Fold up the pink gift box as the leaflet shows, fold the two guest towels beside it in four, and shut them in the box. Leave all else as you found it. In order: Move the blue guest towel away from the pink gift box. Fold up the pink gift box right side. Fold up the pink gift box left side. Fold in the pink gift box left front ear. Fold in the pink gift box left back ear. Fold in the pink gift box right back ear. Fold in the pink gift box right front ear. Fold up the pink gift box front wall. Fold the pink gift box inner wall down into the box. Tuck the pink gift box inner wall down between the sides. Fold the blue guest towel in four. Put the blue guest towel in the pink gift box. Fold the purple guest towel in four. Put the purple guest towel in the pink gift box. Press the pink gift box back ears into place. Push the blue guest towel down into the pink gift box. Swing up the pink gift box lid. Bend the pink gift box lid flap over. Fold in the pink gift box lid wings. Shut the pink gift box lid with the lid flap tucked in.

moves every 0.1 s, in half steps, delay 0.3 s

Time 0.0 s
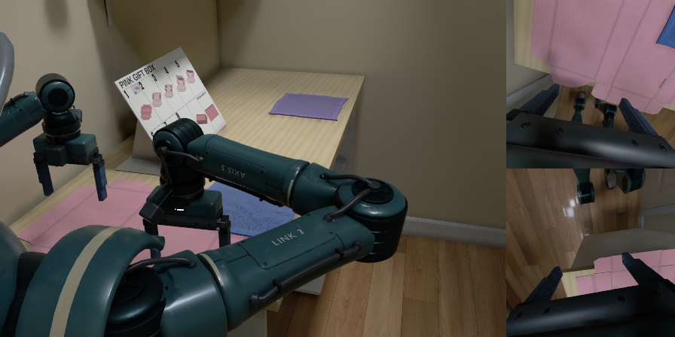C526 R472627427500600499402500521110e533581386 L407622480500600500598500479110e349598442

hold
R500496500 L500496500
R500484500e500484500 L500484500e500484500
R500466500e500466500 L500466500e500466500
R500452500e500454500 L500452500e500454500
R500444500e500452500 L500444500e502450501
R500450500e500454500 L500450500e502452501
R500456500e500454500 L500454500e500454500
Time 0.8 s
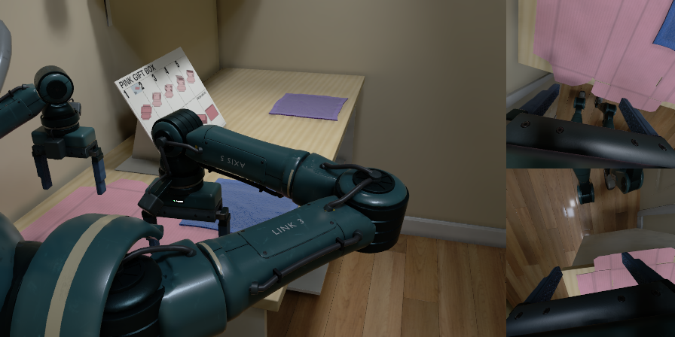C526 R472621427500600500402500521110e533575386 L407616479500600500598500479110e349592442

R500456500e500454500 L500456500e500456500
R500458500e500458500 L500458500e500458500
R500458500e500460500 L500460500e500460500
R500462500e500460500 L500462500e500462500
R500470500e500464500 L500470500e498466499
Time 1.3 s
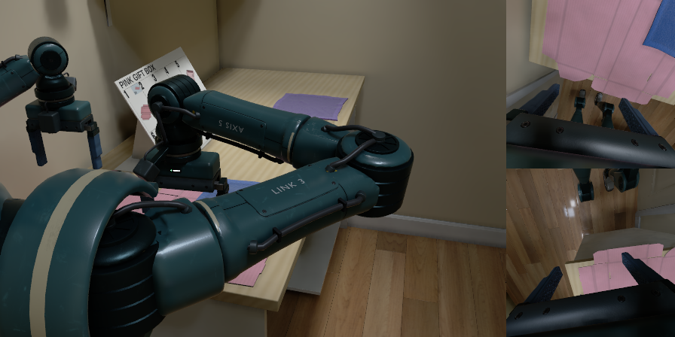C526 R472608427500600500402500521110e533563386 L407603480500600500598500479110e349580443

R500486500e501478498 L500486500e497478498
hold
hold
hold
hold
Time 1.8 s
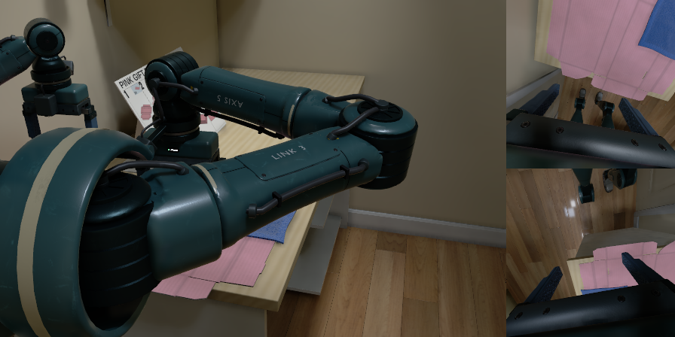C526 R472602427500600500402500521110e533556386 L407597479500600500598500479110e349573442

hold
B500499501
B500497503
B500494505
B500491507
B500488509
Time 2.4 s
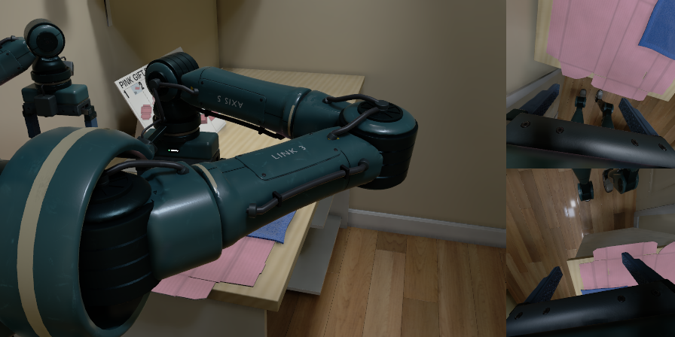C526 R472602427500600500402500520110e534556386 L407597479500600500598500480110e349573442

B500485512
B500483514
B500481516
B501478518
B501476520
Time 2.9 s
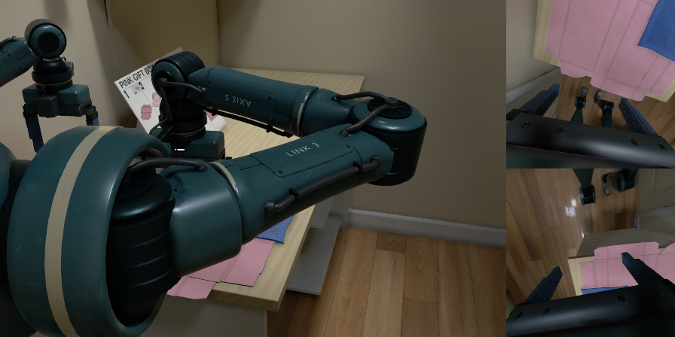C526 R475602428500600500401500517110e538556390 L409597478500600500599500483110e352573438

B501474522
B500472523
B500469525
B501467526
B501466528
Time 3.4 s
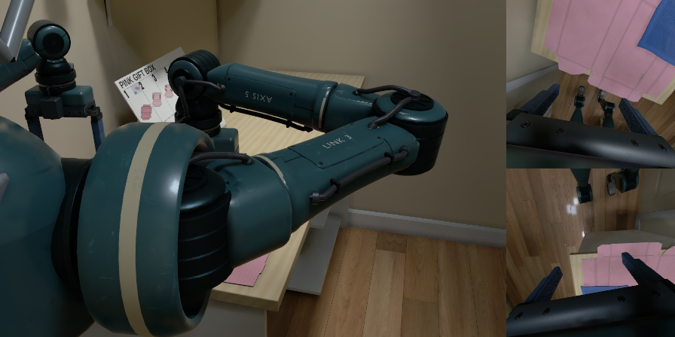C526 R481602430500600500401500510110e547556397 L411597476500600500599500490110e357573432

B501465529
B501464530
B501462531
B501461532
B501460533
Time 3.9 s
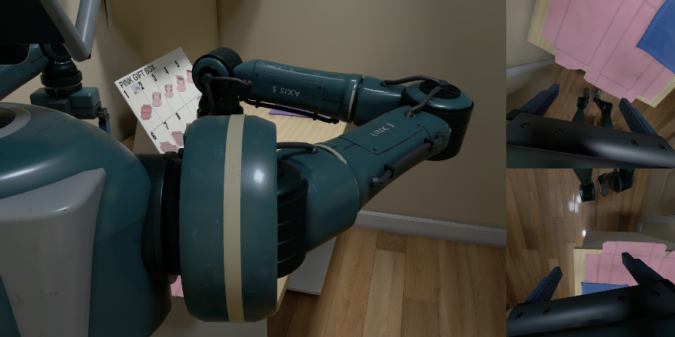C526 R489602434500600500400500500110e559556408 L415597472500600500600500500110e366573423

B501459533
B501459534
B502459534
B502458534
B501458534
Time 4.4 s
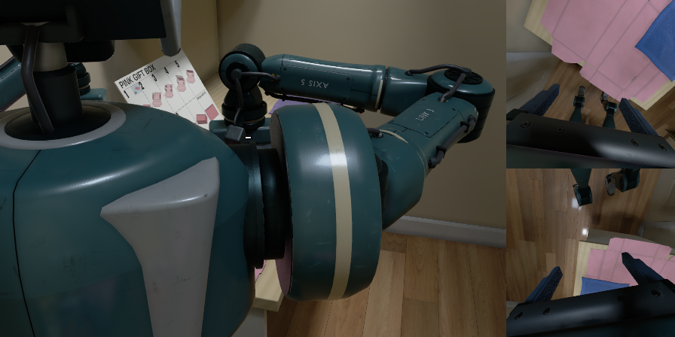C526 R498602439500600500401500488110e571556422 L420597469500600500599500512110e378573414

B501459534
B501459534
B501460533
B501460532
B501461532
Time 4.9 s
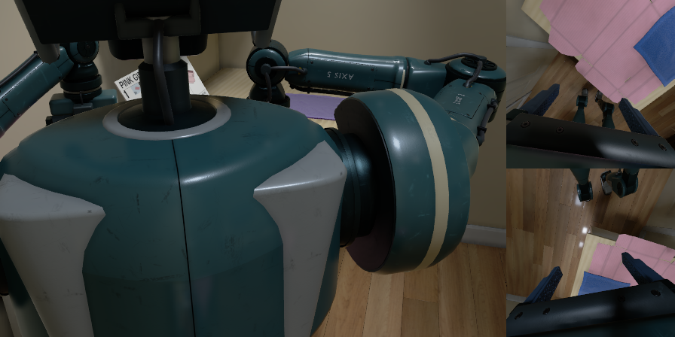C526 R507602446500600500403500476110e581556438 L426597466500600501597500524110e391573406

B501462531
B501464530
B501466528
B501467527
B501469526
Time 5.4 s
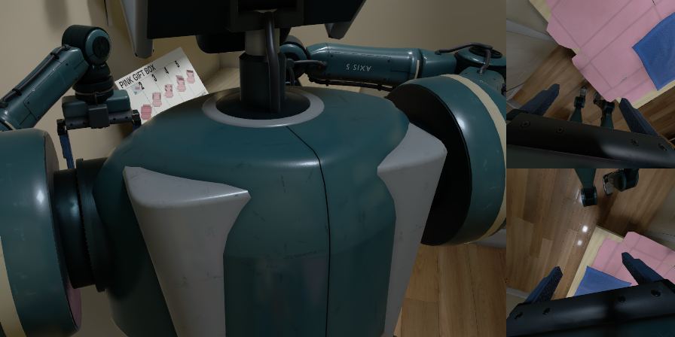C526 R515602454500600500406500465110e589556454 L432597464500600500594500535110e404573400

B501470524
B501472522
B500475521
B500477519
B500479517
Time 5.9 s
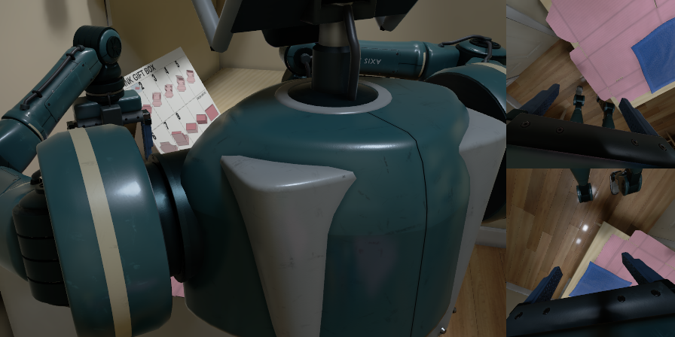C526 R520602460501600500410500456110e594556467 L437597462500600500590500544110e414573397

B501482515
B501484513
B500487511
B500489509
B500492507
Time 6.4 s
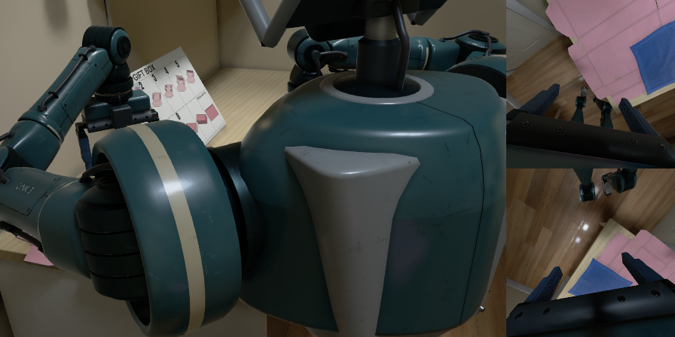C526 R523602465500600500413500451110e596556476 L440597462500600500587500549110e421573395

B500495504
hold
hold
hold
B500499501
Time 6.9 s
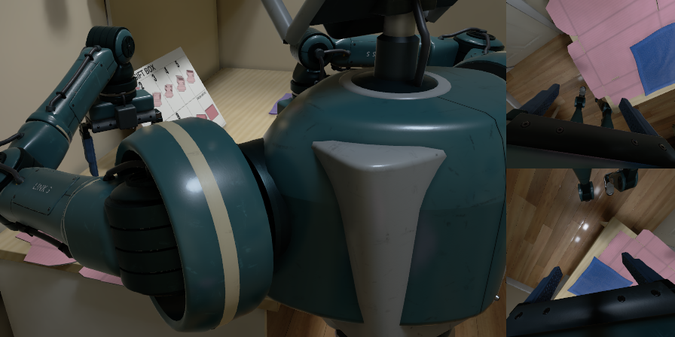C526 R524602467500600500414500448110e597556479 L441597462500600500586500552110e424573395

B500497502
B500494504
B500491506
B500489508
B500487510
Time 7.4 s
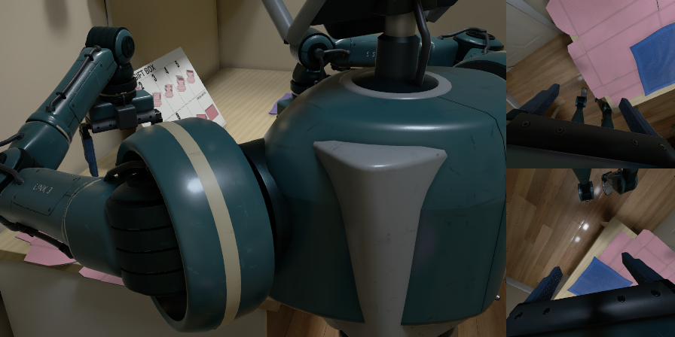C526 R524602467501600500415500448110e597556480 L441597462500600500585500552110e424573395

B501485512
B501482514
B501480516
B500478517
B500476518
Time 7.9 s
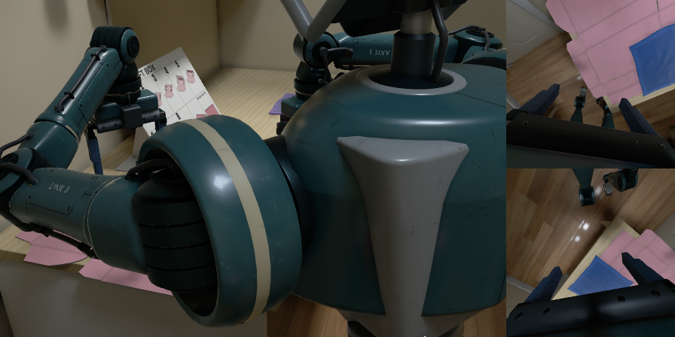C526 R526602470501600500416500445110e599556486 L443597462500600501584500555110e429573394

B501473520
B501471522
B501469523
B501468524
B501467525
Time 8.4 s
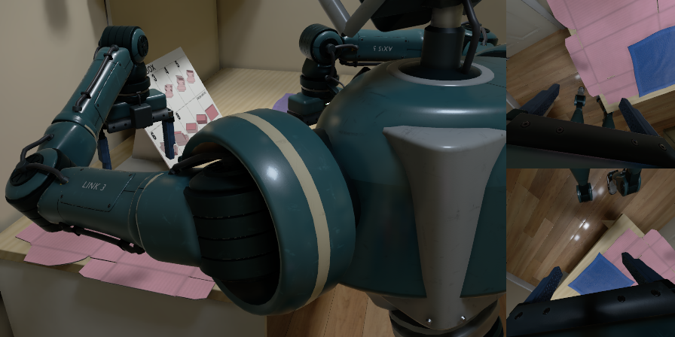C526 R530602476501600500420500440110e601556498 L448597462500600501580500560110e438573394

B501465527
B502464528
B502463529
B502462529
B501460530
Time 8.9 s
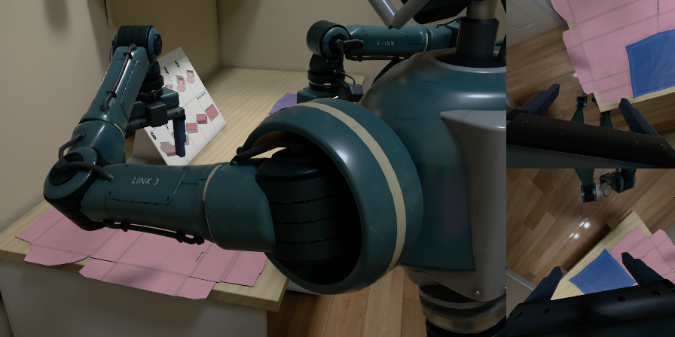C526 R534602485501600500426500432110e603556513 L453597463500600501574500568110e451573394

B501459531
B501459531
B502459531
B502459531
B502458532
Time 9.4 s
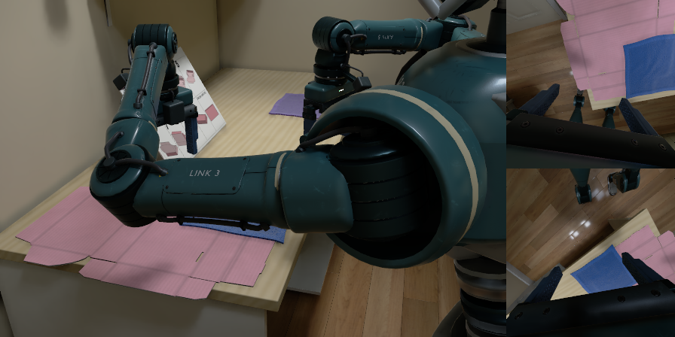C526 R538602496501600500434500425110e603556531 L460597465500600501566500575110e465573397

B502458532
B502458532
B502459532
B501459531
B501460530
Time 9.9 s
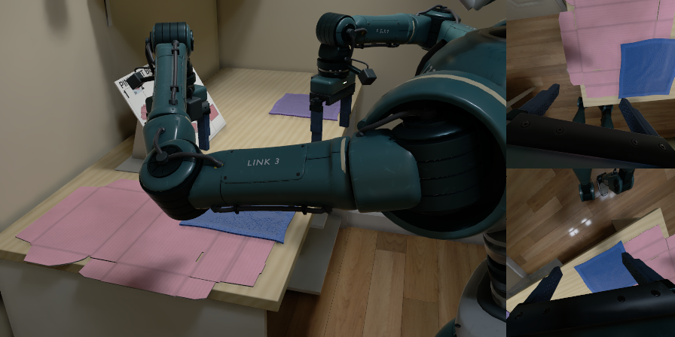C526 R540602508501600500443500418110e601556551 L466597469500600501557500582110e480573401

B501461530
B502462529
B502462529
B502463528
B501465527
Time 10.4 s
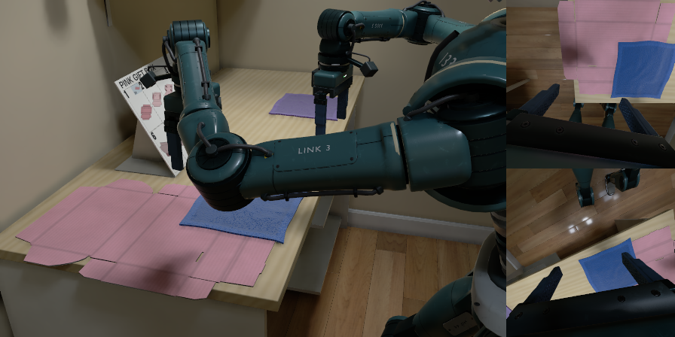C526 R541602519501600500453500412110e597556568 L473597472500600500547500588110e493573406

B501467525
B501469524
B501470523
B501472521
B501474520
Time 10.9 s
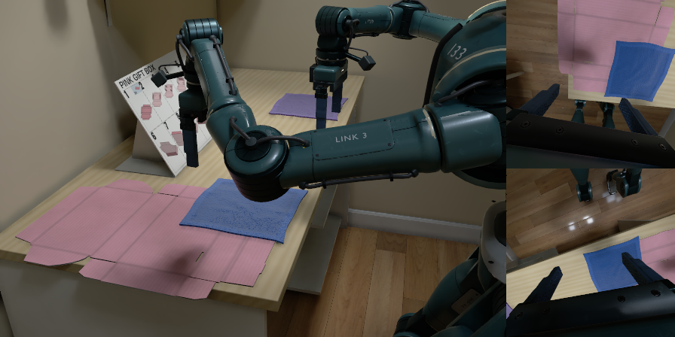C526 R541602529501600500462500408110e592556583 L477597476500600500538500592110e504573412

B500476518
B500478517
B500480515
B501482513
B501485511
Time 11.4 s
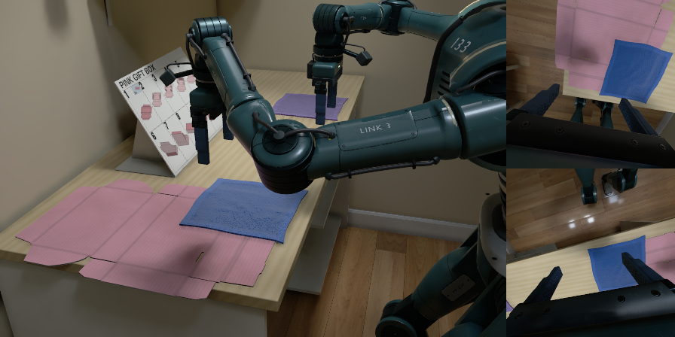C526 R541602537501600500469500405110e587556594 L481597479500600500531500595110e512573417

B500487510
B500490508
B500492506
B500495504
hold
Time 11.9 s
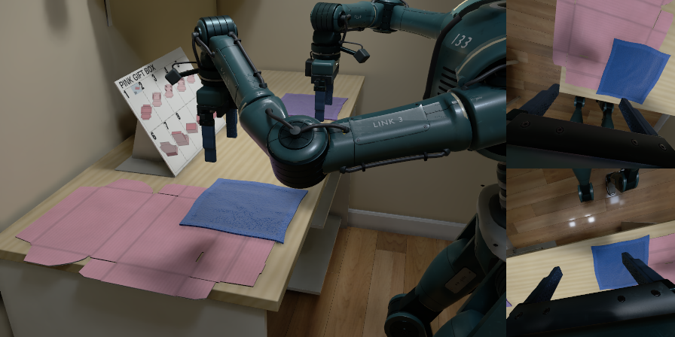C526 R540602541501600500473500404110e585556600 L483597481500600500527500596110e516573420

hold
hold
hold
hold
R487514502500516500500
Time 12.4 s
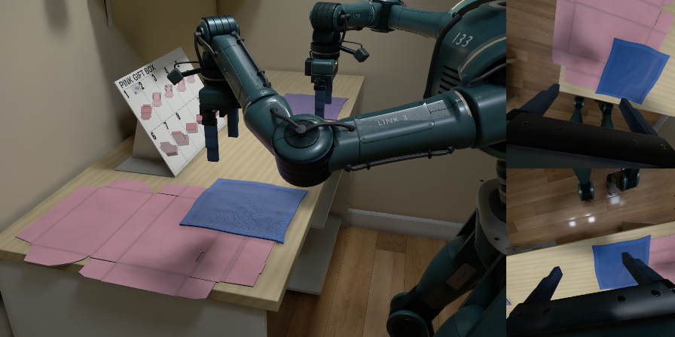C526 R540602542500600500474500404110e584556601 L483597481500600500526500596110e517573420

R472526504500530500500
R465534504500538500500
R463534503500538500500
R465532504500538500500
R465532504499538502500
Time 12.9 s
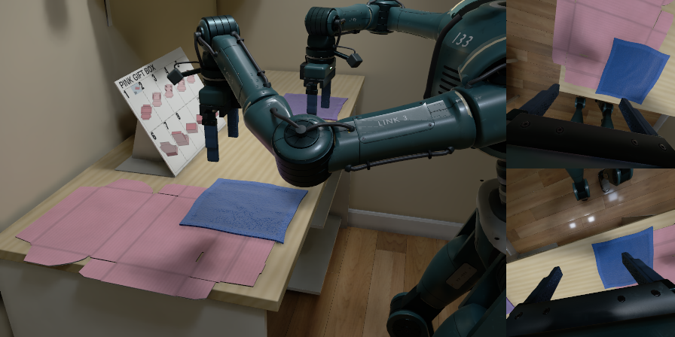C526 R535607543501600500457500410110e582558600 L483597481500600500526500596110e517573420

R465532504499538502500
R465534504500538500500
R465532504500538500500
R465532504500538500500
R466532503500538500500
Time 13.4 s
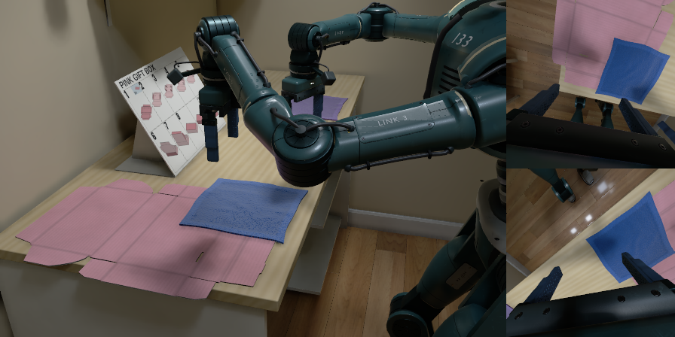C526 R526615544501600500429500430110e578562597 L483597481500600500526500596110e517573420

R465532504501538503500
R465534504501538503500
R465534504500538500500
R466532503500538500500
R465532504500538500500
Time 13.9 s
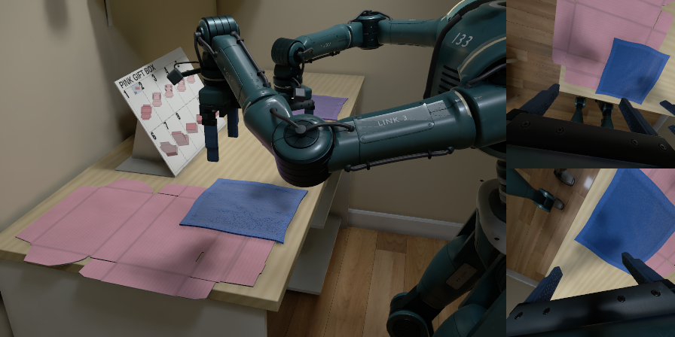C526 R517624545500600500409500458110e573566593 L483597481500600500526500596110e517573420

R465532504499538502500
R466532505499536502500
R475536503500532500500
R482540503500526500500
R485544505500524500500
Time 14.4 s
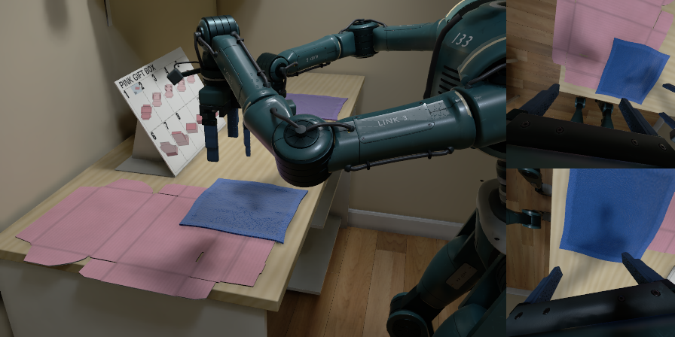C526 R508633546500600500400500492110e569571588 L483597481500600500526500596110e517573420

R485546505502524501500
R486546503502524501500
R486544503499522502500
R486544503499522502500
R488542504500522500500
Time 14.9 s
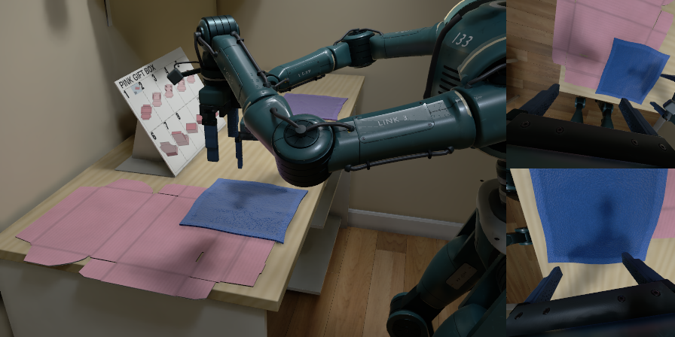C526 R503644548500600500401500515110e567576584 L483597481500600500526500596110e517573420

R491526504500514500500
hold
hold
hold
R500500500
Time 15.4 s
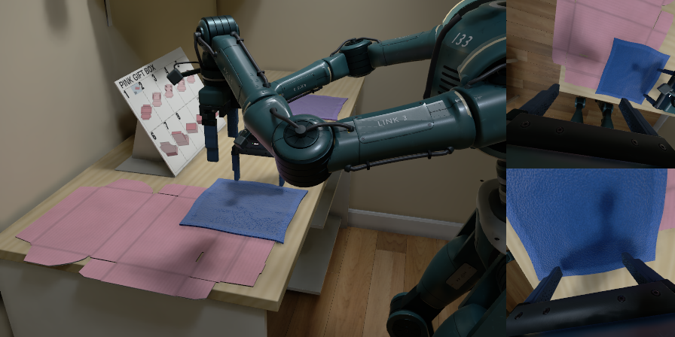C526 R501652548500600500404500529110e566580581 L483597481500600500526500596110e517573420

hold
R500506500
R500512500
R500516500
R500516500
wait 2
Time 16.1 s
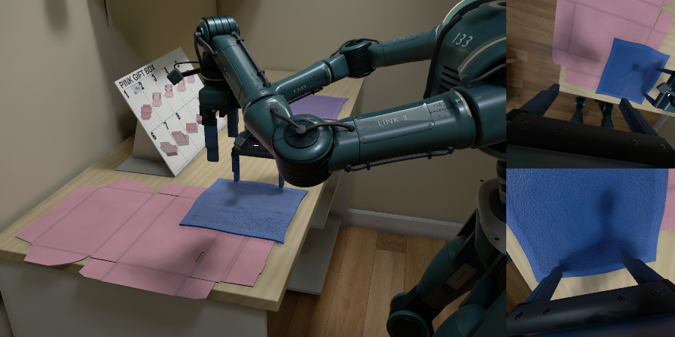C526 R501654548500600500404500529110e566581580 L483597481500600500526500596110e517573420

hold
R501504498
R500508500
hold
hold
hold
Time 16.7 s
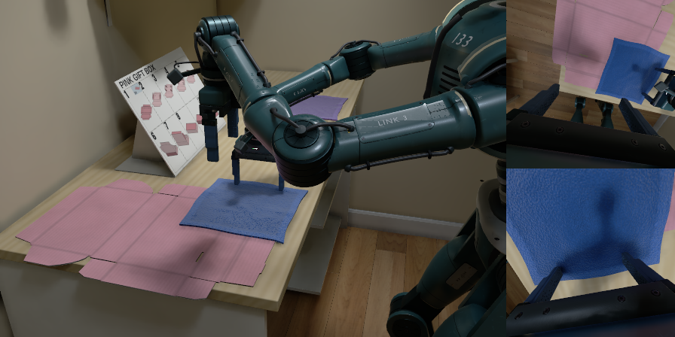C526 R501656548500600500404500529110e566582580 L483597481500600500526500596110e517573420

R501502498
R501504498
R500504500
hold
hold
hold
